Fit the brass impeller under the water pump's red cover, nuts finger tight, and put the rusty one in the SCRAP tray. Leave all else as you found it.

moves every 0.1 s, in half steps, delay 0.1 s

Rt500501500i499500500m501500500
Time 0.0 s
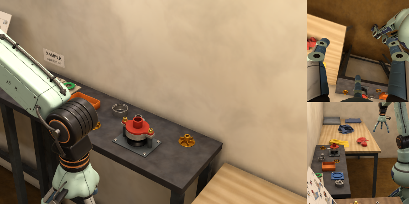C532 R465669401501600500432500573142t500418647i571541647m429541647e393576439

R502500514500514500500t500512500i490494500m510494500
R502498536500534500500
R504498560501558502500t500511499i491495499m509495499
R506498577501582502500t500507499i491495499m509495499
R507498584500594500500t500506500i490495500m510495500
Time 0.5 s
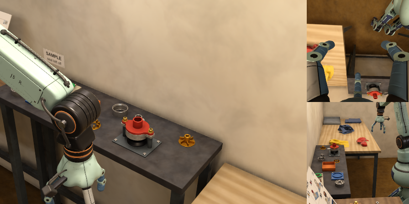C532 R466669410500600500460500592122t500431647i560534647m440534647e391575441

R507496581500598500500t500505500i490494500m510494500
R506496577500600500500t500506500i489494500m511494500
R506498574500598500500t500507500i490494500m510494500
R507498571500600500500t500508500i490494500m510494500
R507498568502600499500t500508500i490494500m510494500
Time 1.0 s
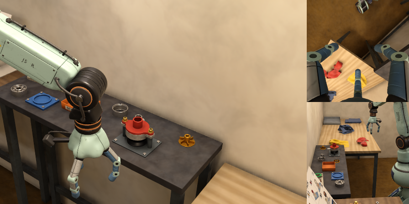C532 R467668432500600499550501587092t500441646i545526647m455526647e387574446

R507498568502600499500t500508500i490494500m510494500
R505498567502598499500t500509500i490494500m510494500
R505498567502598499500t500510500i490494500m510494500
R504498565500598500500t500512500i490494500m511494500
R506498564500598500500t500512500i489494500m511494500
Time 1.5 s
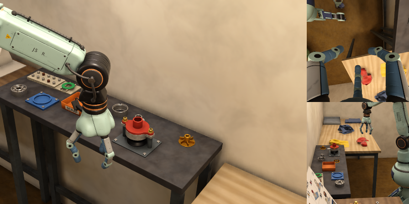C532 R469668449500600500598500519064t500453647i532518647m468518647e387575448

R507498566502598499500t500512500i489494500m511494500
R507498568502600499500t500512500i490494500m510494500
R505498570502600499500t500512500i495497500m505497500
R505498570502600499500t500512500i496497500m504497500
R507498571500600500500t500504500i498499499m502499499
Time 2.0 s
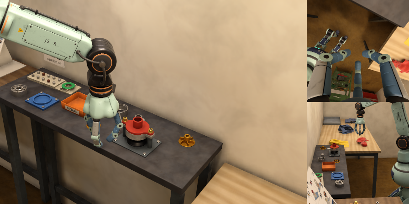C532 R471667470500600500566500425029t500473647i518510647m483510647e390576451

R506498574500598500500t500509496i485491493m515491493
R506496577500600497500t500505500i499499500m501500500
R507496581500600497500t500510496i489494494m511494494
R507498584502596499500t500517492i482490488m517490488
R506500574502580499500t500499501i505503502m495503502
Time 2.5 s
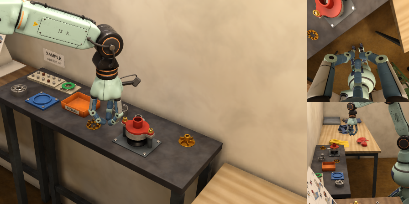C532 R472666492500600499479499402007t500485644i508505643m492505643e396579457

R505498557500560500500t500494504
R502498533502536499500
R501500513
hold
R500500500501500502500
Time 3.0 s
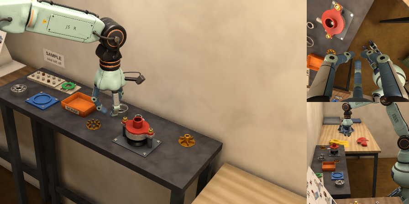C532 R473666502500600500444500417018t500483646i515508646m485509646e399582462

hold
hold
B505498500
B517495500
B531490500
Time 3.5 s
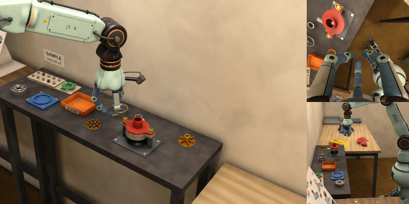C532 R474665503500600500443500418019t500482646i515509646m485509646e400582462

B543486500
B549483500
B549484500
B541487500
B527491500
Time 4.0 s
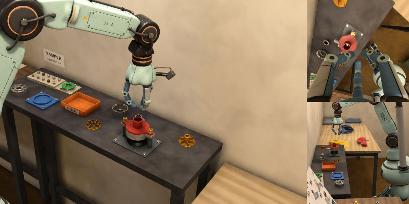C532 R498666514500600500444500417019t500482646i515509646m485509646e422582472

B512496500
hold
hold
hold
hold
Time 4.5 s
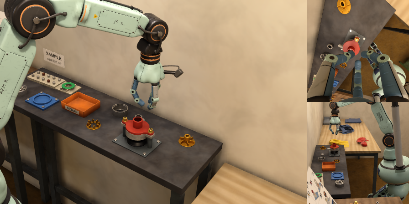C532 R502666516500600500444500417019t500482646i515509646m485509646e429582475

hold
hold
R503514500
R508532503
R512548505
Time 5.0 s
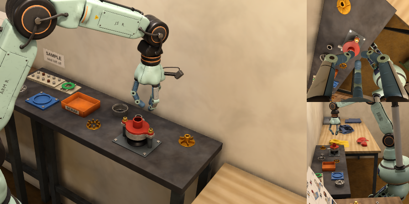C532 R503668516500600500444500417019t500482646i515509646m485509646e429582475

R514556504
R511546501
R507534502500502500500
R504516502
hold
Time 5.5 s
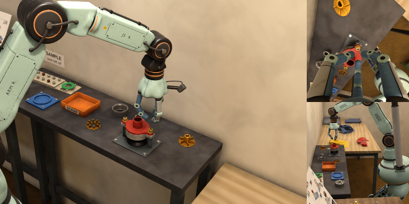C532 R506679517499600500443500418019t500482646i515509646m485509646e434586478

R500500500
hold
R500502500
R500516500503498503500
R500532497505498506500
R500542497505498506500
R502544499505498506500
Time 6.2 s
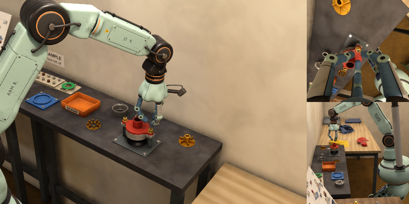C532 R506683517497600502444500417019t500482646i515509646m485509646e436587478

R500536500
R500522500
R500510500
R500502500
R500500500
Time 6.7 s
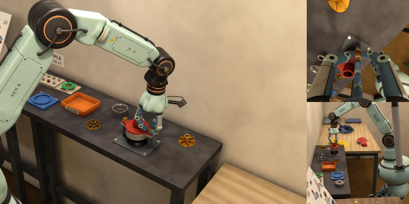C532 R506692516495600504444500417019t500482646i515509646m485509646e440589479

Rt500504500i496498500m503498500
hold
Rt500504500m504498500
Rt500504500i496498500m504498500
Rt500505500i501500500m504498500
Rt500499500i501500500m504498500
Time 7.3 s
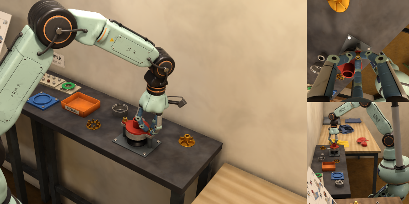C532 R506692516495600504444500417011t500486647i512507647m488507646e440589479

Rt500505497i493496496m506496496
Rt500509495i486492493m511493493
Rt500510495i488493494
Rt500510495i487493493m512493493
Ri488493493m512493492
Rt500510495
hold
R500500500501492502500
R500500500503476500500
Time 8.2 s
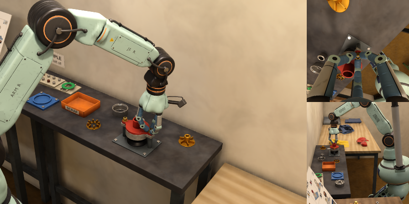C532 R506692516495600504445500417008t500488646i511506646m490506646e440589479

R500500500503450497500
R500500500505418496500
R500500500506398498500i490491494
R500500500506390498500t500511494i489491493m514494492
R500500500507388496500t500513494i487489492m515493491
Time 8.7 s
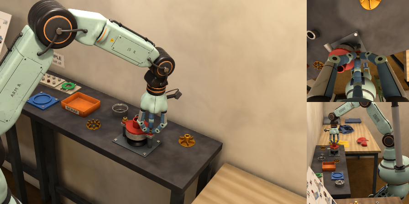C532 R506692516494600504510504401008t500488646i510507646m490505646e440589479

R500500500507388496500t500514492i486489490m517492489
R500498500507390496500t500514492i485488489m518491488
R500498503506390498500m517491489
R500500503506388498500
R498498501507388496500
